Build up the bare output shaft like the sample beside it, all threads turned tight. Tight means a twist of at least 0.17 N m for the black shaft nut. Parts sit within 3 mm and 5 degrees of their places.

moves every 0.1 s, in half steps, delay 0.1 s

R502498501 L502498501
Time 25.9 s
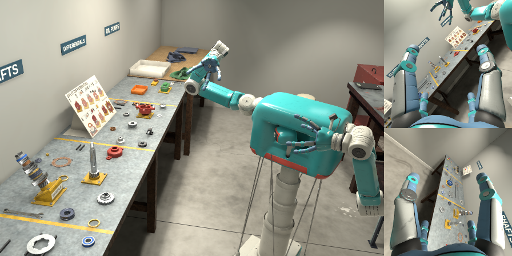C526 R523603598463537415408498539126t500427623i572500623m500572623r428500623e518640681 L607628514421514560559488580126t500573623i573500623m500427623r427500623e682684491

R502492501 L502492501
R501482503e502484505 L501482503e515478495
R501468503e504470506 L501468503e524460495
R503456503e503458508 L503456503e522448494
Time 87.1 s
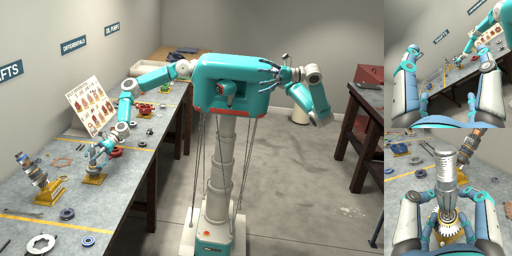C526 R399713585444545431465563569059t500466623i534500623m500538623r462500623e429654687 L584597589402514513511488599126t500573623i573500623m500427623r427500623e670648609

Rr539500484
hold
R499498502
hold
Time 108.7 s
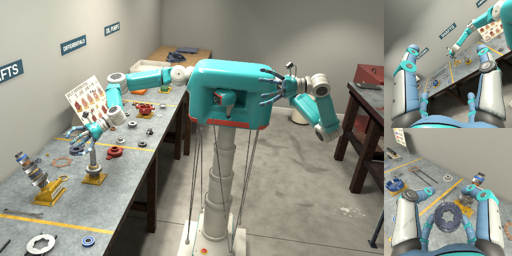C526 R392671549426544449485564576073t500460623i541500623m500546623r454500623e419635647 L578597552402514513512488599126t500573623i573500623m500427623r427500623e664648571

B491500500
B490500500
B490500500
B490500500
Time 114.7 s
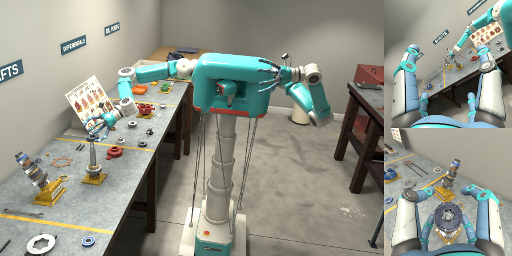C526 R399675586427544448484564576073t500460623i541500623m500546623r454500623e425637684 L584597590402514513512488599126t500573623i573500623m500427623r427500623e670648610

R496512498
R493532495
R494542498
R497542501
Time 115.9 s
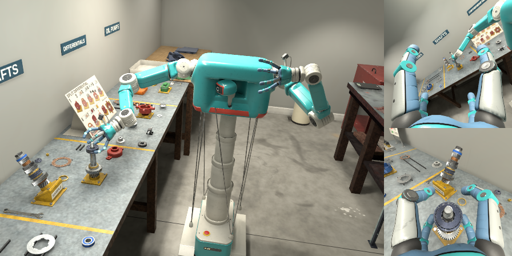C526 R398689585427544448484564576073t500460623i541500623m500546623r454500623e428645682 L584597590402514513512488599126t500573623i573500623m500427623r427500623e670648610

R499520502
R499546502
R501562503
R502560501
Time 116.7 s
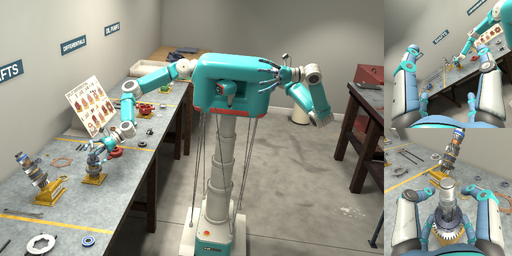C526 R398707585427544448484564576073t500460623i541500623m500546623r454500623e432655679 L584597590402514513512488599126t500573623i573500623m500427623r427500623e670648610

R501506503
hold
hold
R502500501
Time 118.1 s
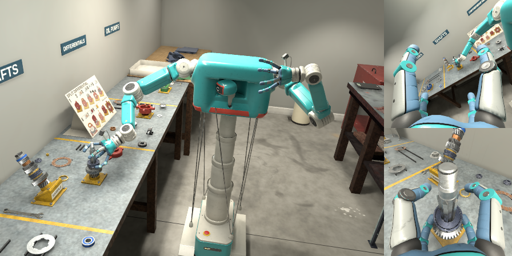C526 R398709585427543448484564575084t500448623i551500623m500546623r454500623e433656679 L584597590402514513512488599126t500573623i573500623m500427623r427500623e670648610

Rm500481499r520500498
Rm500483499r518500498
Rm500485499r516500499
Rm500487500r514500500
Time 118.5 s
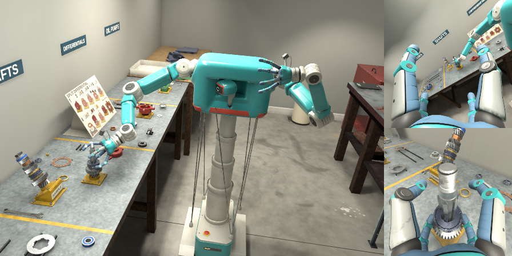C526 R398709585427543448484564575091t500442623i557500623m500546624r453500624e433656679 L584597590402514513512488599126t500573623i573500623m500427623r427500623e670648610

Rm500489500r512500500
Rm500491500r510500500
Rm500493500r508500500
Rm500495500r506500500
Rm500498500r504500500
Rm500499500r502500500
Rm500501500r500500499
Rm500503500r499500500
Rm500504499r497500499
Rm500505499r496500499
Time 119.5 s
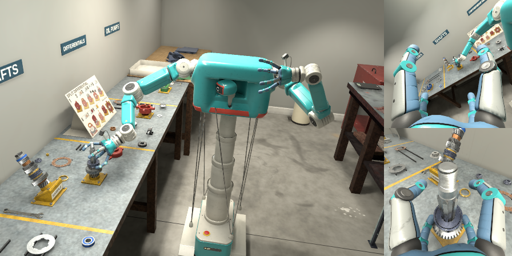C526 R398710585427544448484564576094t500442623i557500623m500550624r451500624e433656679 L584597590402514513512488599126t500573623i573500623m500427623r427500623e670648610

Rm500505499r495500499
Rm500505499r494500499
Rm500504500r494500500
Rm500503500r496500500
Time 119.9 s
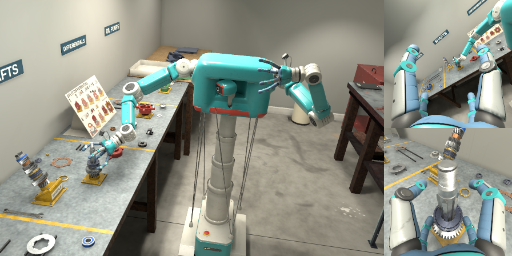C526 R398710585427544448484564576099t500442623i557500623m500555623r446500623e433657679 L584597590402514513512488599126t500573623i573500623m500427623r427500623e670648610

hold
hold
hold
R499494502
R499492502
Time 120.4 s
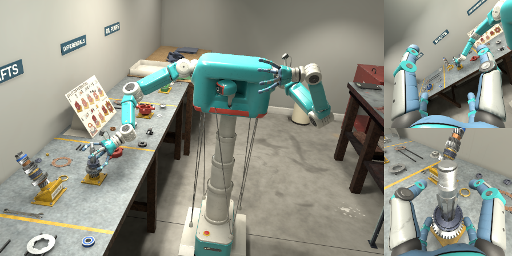C526 R398710585427544448484564576101t500442623i557500623m500557623r443500623e433657679 L584597590402514513512488599126t500573623i573500623m500427623r427500623e670648610

hold
hold
R502496501
hold
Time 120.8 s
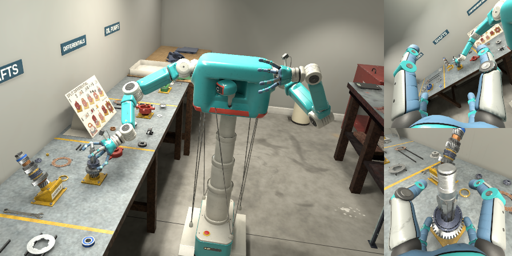C526 R398709585427544448484564576101t500442623i557500623m500557623r443500623e433656679 L584597590402514513512488599126t500573623i573500623m500427623r427500623e670648610

hold
hold
hold
hold
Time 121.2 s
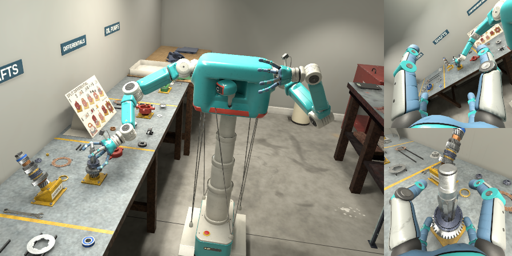C526 R398709585427544448484564576101t500442623i557500623m500557623r443500623e433656679 L584597590402514513512488599126t500573623i573500623m500427623r427500623e670648610

R500498504
hold
hold
hold
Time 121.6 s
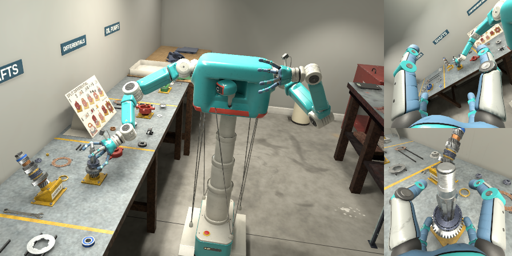C526 R398709585427544448484564576101t500442623i557500623m500557623r443500623e432656679 L584597590402514513512488599126t500573623i573500623m500427623r427500623e670648610

R522486515t500506500i494500500m500496500r505500500
R545472532
R551452538500498500500m500496500r505500500
R544434535i496500500m500496500r505500500
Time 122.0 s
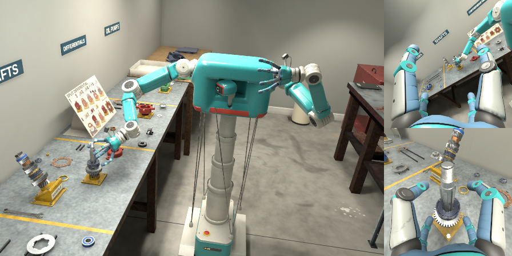C526 R404706590427544448484564576094t500447623i553500623m500554623r447500623e431655682 L584597590402514513512488599126t500573623i573500623m500427623r427500623e670648610

R518420529500496500500m500496500
R486416523501492498500t500501500m500496500
R455432531501492498500t500502500
R432454545500494500500t500506500i488500500m500490500r511500500
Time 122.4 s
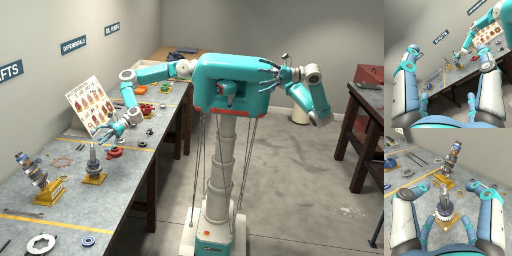C526 R405689595429544445481564575089t500449623i550500623m500550623r450500623e425643690 L584597590402514513512488599126t500573623i573500623m500427623r427500623e670648610

R423468551500492500500t500502500i499500500m500499500r501500500
R420474552500492500500t500507499i489500499m500489499r511500499
R418484553500494500500t500499500i505500500m500504500r495500500
R418492553500494500500t500498500
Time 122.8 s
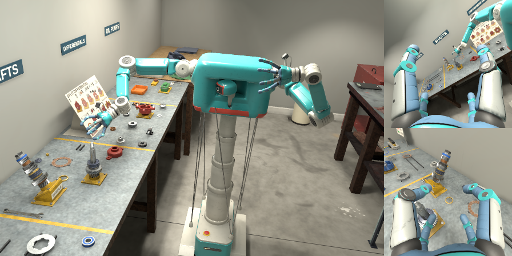C526 R388683607432545441478563574076t500454623i543500623m500544623r457500623e423626701 L584597590402514513512488599126t500573623i573500623m500427623r427500623e670648610

R418500553500494500500
R420506554500494500500
R432508545500494500500r499500500
R449508535500496500500
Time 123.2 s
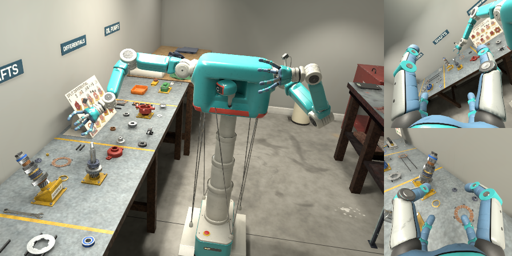C526 R370684618435545438474563573085t500451623i549500623m500549623r451500623e423618707 L584597590402514513512488599126t500573623i573500623m500427623r427500623e670648610

R472504521500498500500
hold
hold
R500496500
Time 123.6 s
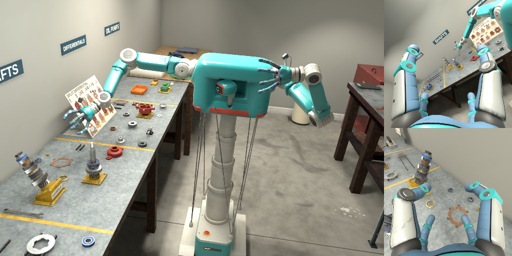C526 R365685621437545437473563573085t500451623i549500623m500549623r451500623e423618708 L584597590402514513512488599126t500573623i573500623m500427623r427500623e670648610

B501500500
B509500500
B522500500
B536500500
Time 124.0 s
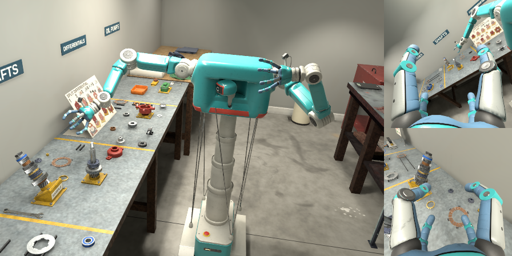C526 R365685619436545437473563573085t500451623i549500623m500549623r451500623e423618706 L584597588402514513512489599126t500573623i573500623m500427623r427500623e670648608

B547500500
B552500500
B552500500
B547500500
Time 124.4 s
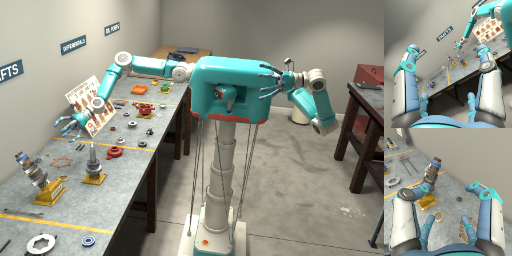C526 R362685597436545438473563573085t500451623i549500623m500549623r451500623e420618687 L581597566402514513512488599126t500573623i573500623m500427623r427500623e667648589

B538500500
B524500500
hold
hold
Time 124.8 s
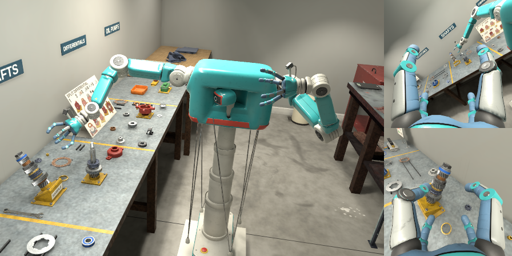C526 R359686583436546438473563573085t500451623i549500623m500549623r451500623e418618672 L578598552402514514512488599126t500573623i573500623m500427623r427500623e664648573

hold
hold
hold
hold
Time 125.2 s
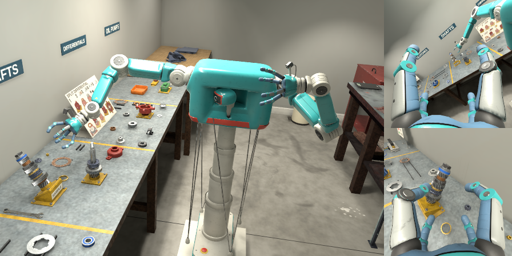C526 R360685584436545438473563573085t500451623i549500623m500549623r451500623e418618671 L579597552402514513512488599126t500573623i573500623m500427623r427500623e664648572

hold
hold
hold
R501524498
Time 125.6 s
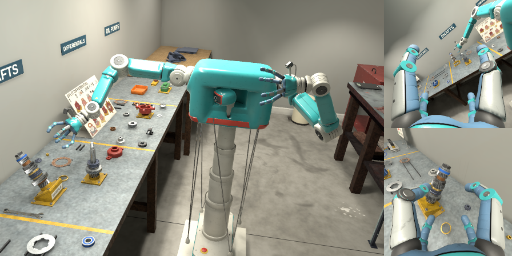C526 R360685584436545437473563573085t500451623i549500623m500549623r451500623e418618671 L579597553402514513512488599126t500573623i573500623m500427623r427500623e664648573

R501552498
R501574498
R499582497500498500500
R502588496
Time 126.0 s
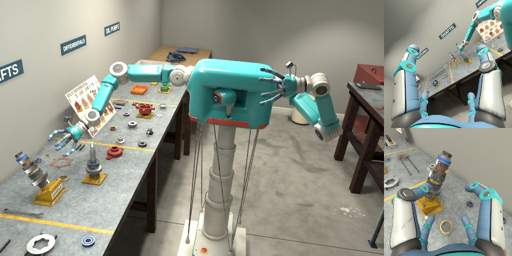C526 R360698584437545437473563573085t500451623i549500623m500549623r451500623e417628671 L579597553402514513512488599126t500573623i573500623m500427623r427500623e664648573

R502586496
R501572498
R501552498
R503528499
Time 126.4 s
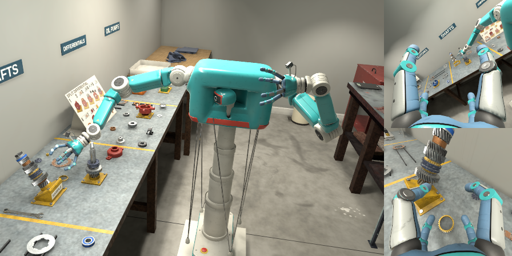C526 R360715582437545437472563573085t500451623i549500623m500549623r451500623e420646668 L579597553402514513512488599126t500573623i573500623m500427623r427500623e664648573

hold
hold
R504522502
R506548500
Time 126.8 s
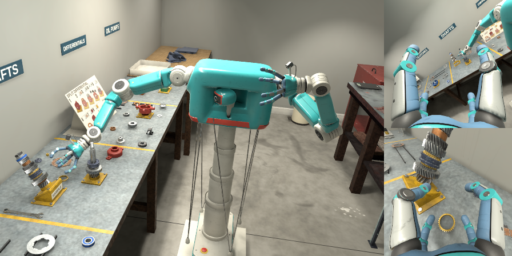C526 R360718582437545437472563572085t500451623i549500623m500549623r451500623e421650667 L579597553402514513512488599126t500573623i573500623m500427623r427500623e664648573

R504550500
R502540501
R501530503
R499520502
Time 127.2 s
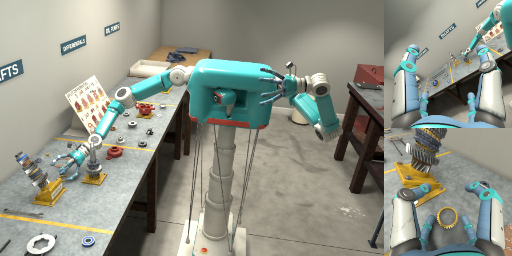C526 R361728582437545437472563572085t500451623i549500623m500549623r451500623e425660665 L579597553402514513512488599126t500573623i573500623m500427623r427500623e664648573

R500510500
hold
Rr498500500
Rm500503500r497500500
Rt500504500i496500500m500497500r504500500
Rt500512500i488500500m500488500r512500500
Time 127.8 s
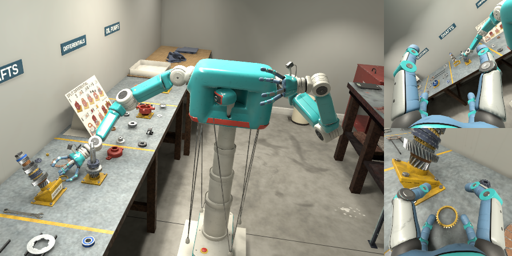C526 R361730582437545437472563572083t500451623i549500623m500547623r453500623e427662664 L579597553402514513512488599126t500573623i573500623m500427623r427500623e664648573

Ri488500500m500488500r512500500
Rt500511500i488500500m500495500r505500500
R501498503t500502499i496500499m500494499r506500499
Rt500512496i481500494m500476493r524500493
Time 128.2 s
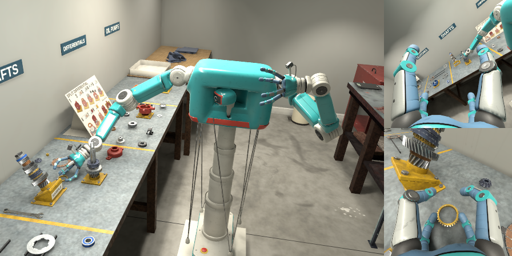C526 R361731582437545437472563573064t500463623i537500623m500540624r460500623e427663664 L579597553402514513512488599126t500573623i573500623m500427623r427500623e664648573

Rt500523491i466500485m500460482r541500482
Rt500527488i462500480m500454476r546500476
Rt500514494i479500490m500460481r541500481
Rt500483507i524500511m500496500r504500500
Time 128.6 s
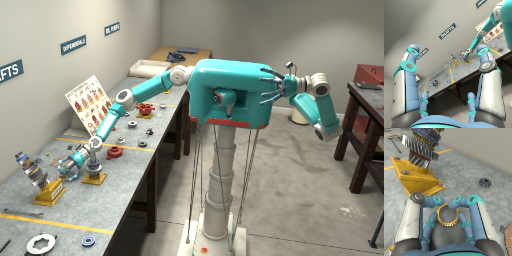C526 R361731582437545437472563573042t500483616i510500612m500538623r462500623e427663664 L579597553402514513512488599126t500573623i573500623m500427623r427500623e664648573

Rm500495500r505500500
Rr506500500
Rm500492499r509500499
hold
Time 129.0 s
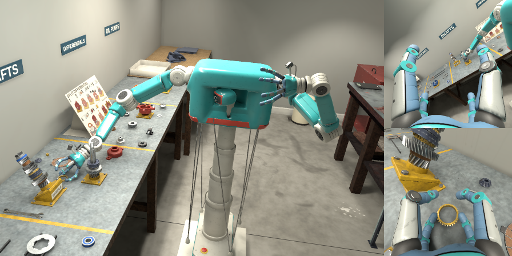C526 R361731582437545437472563572059t500467623i531500623m500540624r460500624e427663664 L579597553402514513512488599126t500573623i573500623m500427623r427500623e664648573

Rm500490499r511500499
R500484500m500489499r512500499
R500460500i501500500m500488499r513500499
R500438500500498500500m500487498r513500498
R500428500m500486498r514500498
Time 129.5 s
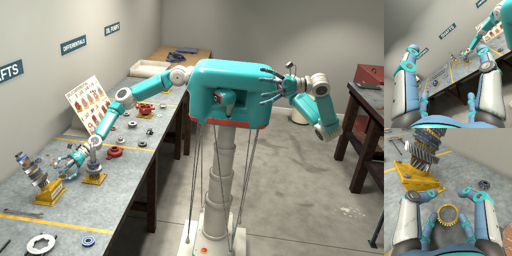C526 R361727582437545437472563572060t500466623i534500623m500540624r461500624e425659665 L579597553402514513512488599126t500573623i573500623m500427623r427500623e664648573

R502420501500498500500m500485497r515500497
R502406501500496500500m500484497r516500497
R503396497500496500500m500483496r516500496
R507394492500496500500m500482496r517500496
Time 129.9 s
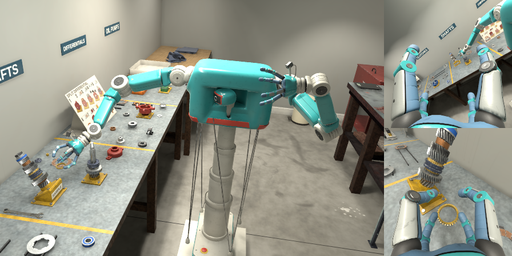C526 R361710582438545436471563572060t500466623i534500623m500539624r461500624e419642669 L579597553402514513512488599126t500573623i573500623m500427623r427500623e664648573

R517404479500494500500r518500495
R534416460500494500500m500481495r518500495
R547434444500496500500m500480495r519500495
R556450432500496500500m500479494r519500494
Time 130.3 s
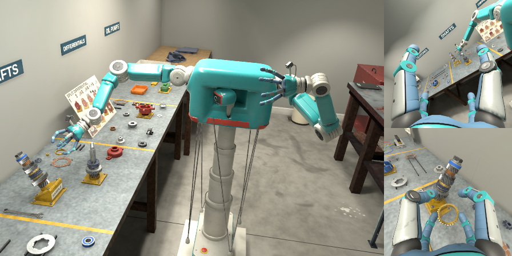C526 R365690577441546433468563571060t500466623i534500623m500539624r462500624e417623668 L579597553402514513512488599126t500573623i573500623m500427623r427500623e664648573

R562462428500496500500m500478494r520500494
R562466428500496500500
R562466428500496500500m500477493r521500494
R563466426500496500500r522500493
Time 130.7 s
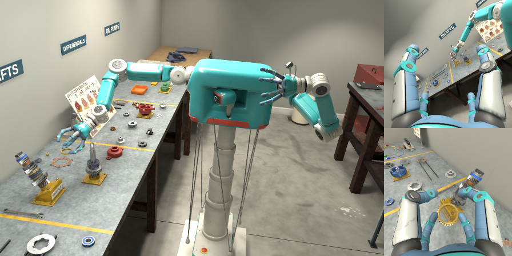C526 R378681562442545432466563570059t500466623i534500623m500539624r462500624e417622662 L579597553402514513512488599126t500573623i573500623m500427623r427500623e664648573

R558468433500496500500m500476492r523500493
R548472446m500475492
R532480463500498500500r524500493
Rm500475492r525500492e502512490
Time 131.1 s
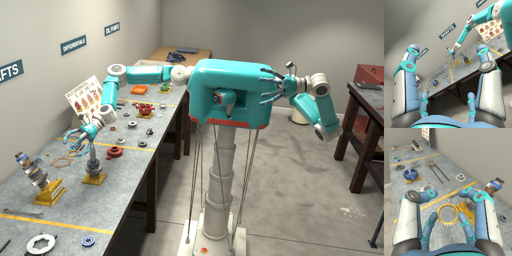C526 R391674547444546431465562570059t500466623i534500623m500538623r461500623e418626652 L579597553402514513512488599126t500573623i573500623m500427623r427500623e664648573

R503496499m500474491r526500492
Rm500473491
Rr527500491
Rm500472490r528500491
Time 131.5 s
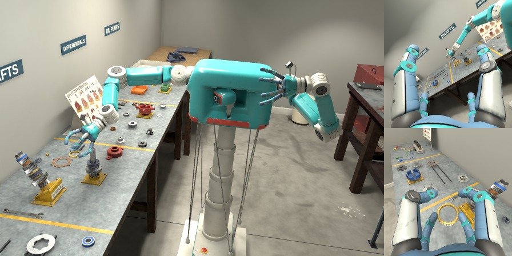C526 R392674545445546430464562569059t500466623i534500623m500538623r461500623e418628651 L579597553402514513512488599126t500573623i573500623m500427623r427500623e664648573

hold
Rm500471490r529500490
Rr530500490 B497500500
Rm500470489 B487500500
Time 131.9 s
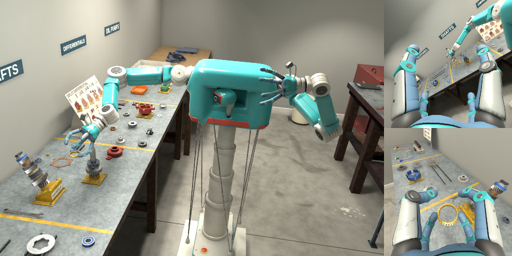C526 R393674545445545430464562569058t500466623i534500623m500538623r461500623e418628651 L579597553402514513512488599126t500573623i573500623m500427623r427500623e664648573

Rr531500489 B473500500
R502492512498500499500m500469489r532500489 B461500501
Rm500469488r532500488 B451500501
Rm500468488r533500488 B445500501
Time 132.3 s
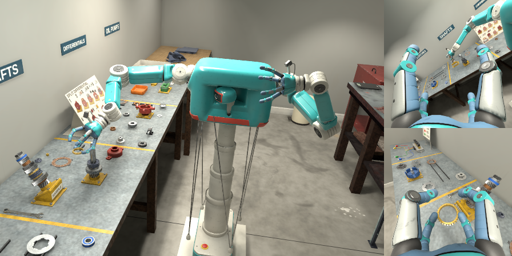C526 R394674555445546430464563569058t500466623i534500623m500538623r462500623e419628662 L580597563402514514512488599126t500573623i573500623m500427623r427500623e666648584

B444500502
Rm500467487r534500487 B448500502
Rr535500487 B457500502
Rm500466487r535500486 B468500502
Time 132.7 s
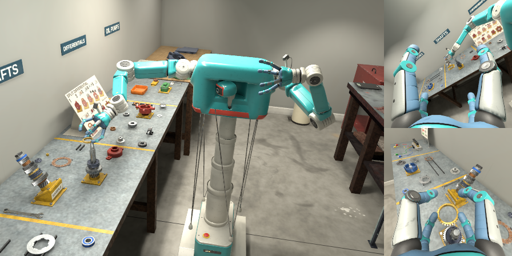C526 R398673579445545430464563569058t500466623i534500623m500538623r462500623e423628685 L584597588402514513512488599126t500573623i573500623m500427623r427500623e669648607

Rm500466486r536500486 B482500502
Rm500465486
Rr537500485
Rm500464485
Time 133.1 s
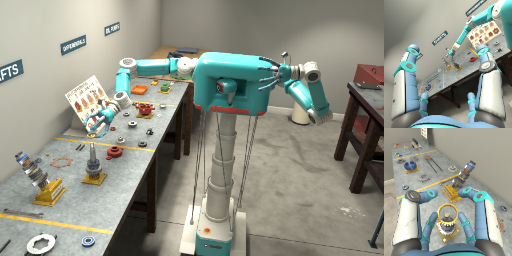C526 R399673588445545430464563569058t500466623i534500623m500538623r462500623e424628694 L585597597402514513511488599126t500573623i573500623m500427623r427500623e671648616

Rr538500484
Rm500463485
Rm500463484
Rm500462484
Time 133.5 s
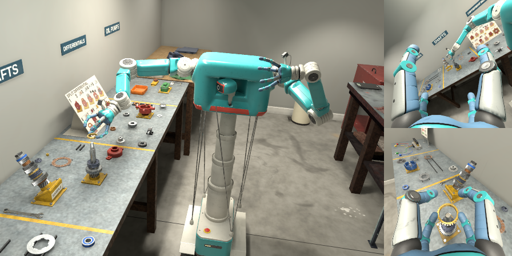C526 R400673587445545430464563569058t500466623i534500623m500538623r462500623e424628693 L586597597402514513511488599126t500573623i573500623m500427623r427500623e671648616

hold
hold
B500500500
hold
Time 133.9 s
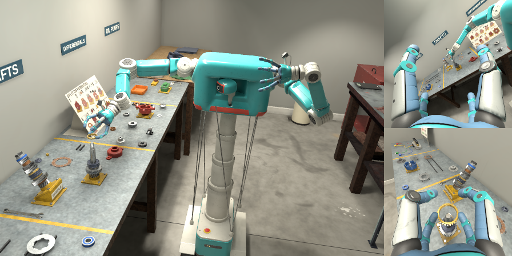C526 R400674587445546430464563569058t500466623i534500623m500538623r462500623e424628693 L586597596402514513511488599126t500573623i573500623m500427623r427500623e671648616

R500504500
R496526498
R494546498
R494552498
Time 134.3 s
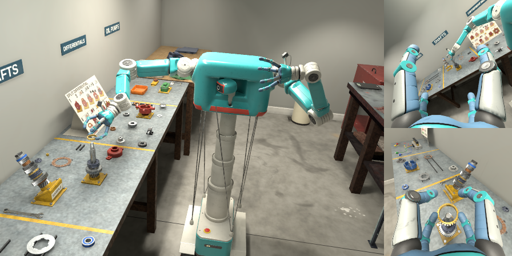C526 R399676586445545430464563569058t500466623i534500623m500538623r462500623e425629693 L586597596402514513511488599126t500573623i573500623m500427623r427500623e671648616

R497552501
R499554502
R501558503
R499560502
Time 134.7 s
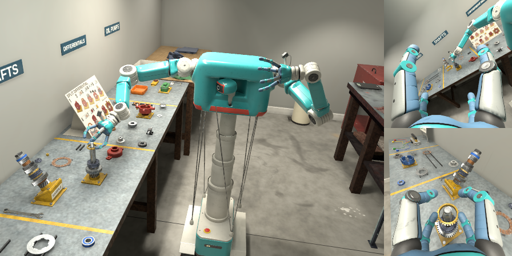C526 R399689586445546430464563569058t500466623i534500623m500538623r462500623e426637691 L586597596402514513511488599126t500573623i573500623m500427623r427500623e671648616

R499558502
R501554503
R501544503
R501524503
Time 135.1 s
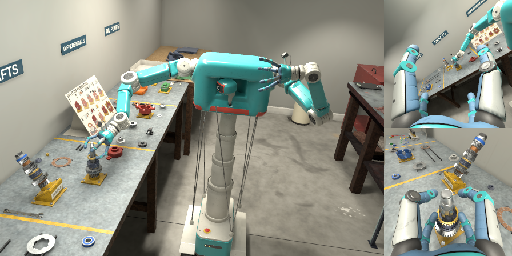C526 R399702586445546430464563569058t500466623i534500623m500538623r462500623e428646689 L586597596402514513511488599126t500573623i573500623m500427623r427500623e671648616

hold
hold
hold
hold
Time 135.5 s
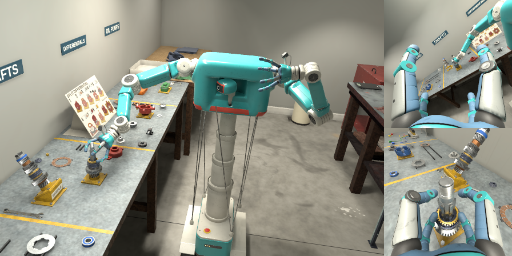C526 R399705586445546430464563569058t500466623i534500623m500538623r462500623e429649689 L586597596402514513511488599126t500573623i573500623m500427623r427500623e671648616

hold
R500496500
hold
R500496500
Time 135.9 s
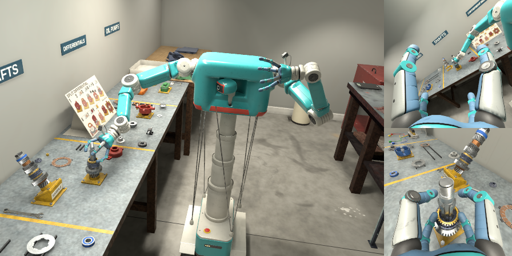C526 R399705586445546430464563569058t500466623i534500623m500538623r462500623e429648688 L586597596402514513511488599126t500573623i573500623m500427623r427500623e671648616

hold
hold
hold
R499502502
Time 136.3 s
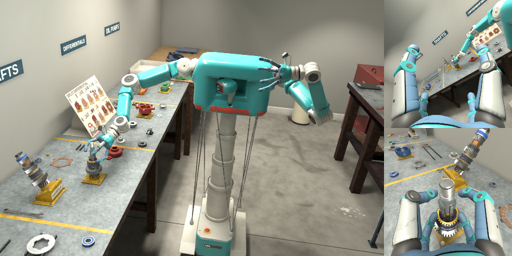C526 R399705585445546430464563569058t500466623i534500623m500538623r462500623e429648688 L586597596402514513511488599126t500573623i573500623m500427623r427500623e671648616

R500506500
R500510500
R500508500
R500506500500502500500
